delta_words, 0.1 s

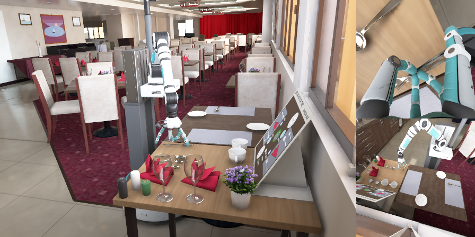R -54 612 1519, 0 100 0, 28 0 96, 6, tips 0 -10 133, 93 -30 144, 7 10 133, -7 8 133, -93 -30 144. Base. Camera 659, -1 30 95, 100 4 0

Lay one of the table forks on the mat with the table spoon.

R right 2 up 10 away 1 close 6t500506495i500500500m498493496r503496496l500500500 B500500500
